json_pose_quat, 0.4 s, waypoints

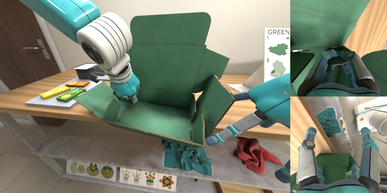R 331 -147 69, 24 9 -97, -46 89 -3, 126, tips 0 -73 123, 73 0 123, 0 72 125, -83 0 119. L 450 134 42, 50 4 -86, 56 75 36, 1, tips 0 7 123, 7 0 122, 0 -8 123, -7 0 122. Base. Head 12 32. Camera 162 19 235, 83 18 -52, 21 -98 0
{"right": {"position": [0.331, -0.147, 0.069], "rotation": [0.126, -0.238, 0.963, 0.016], "gripper": 0.126, "thumb": [0.000, -0.073, 0.123], "index": [0.073, 0.000, 0.123], "middle": [0.000, 0.072, 0.125], "ring": [-0.083, 0.000, 0.119]}, "left": {"position": [0.450, 0.134, 0.042], "rotation": [0.238, 0.339, 0.904, 0.109], "gripper": 0.001, "thumb": [0.000, 0.007, 0.123], "index": [0.007, 0.000, 0.122], "middle": [0.000, -0.008, 0.123], "ring": [-0.007, 0.000, 0.122]}, "base": [0.000, 0.000, 0.000], "head": [0.208, 0.554]}

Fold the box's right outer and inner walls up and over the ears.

{"right": {"position": [0.300, -0.136, 0.065], "rotation": [0.111, -0.191, 0.975, 0.016], "thumb": [0.000, -0.072, 0.124], "middle": [0.000, 0.073, 0.123], "ring": [-0.074, 0.000, 0.122]}, "left": {"position": [0.450, 0.133, 0.032], "rotation": [0.229, 0.344, 0.905, 0.107], "gripper": 0.000, "thumb": [0.000, -0.017, 0.107], "index": [-0.021, 0.000, 0.099], "middle": [0.000, 0.022, 0.098], "ring": [0.022, 0.000, 0.099]}}
